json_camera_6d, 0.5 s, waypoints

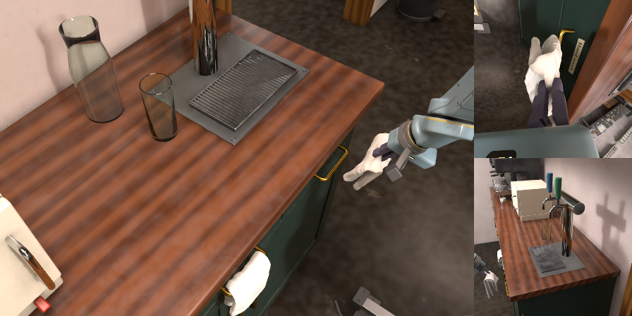R 313 -10 977, -40 31 86, -86 -46 -23, 6. Base. Camera 1652, 0 -63 -78
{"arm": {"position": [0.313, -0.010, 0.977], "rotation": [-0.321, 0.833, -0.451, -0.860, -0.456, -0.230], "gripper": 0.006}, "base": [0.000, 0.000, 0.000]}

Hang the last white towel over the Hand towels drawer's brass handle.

{"arm": {"position": [0.276, -0.038, 1.015], "rotation": [-0.176, 0.861, -0.477, -0.881, -0.354, -0.314], "gripper": 0.000}, "base": [0.000, 0.000, 0.000]}
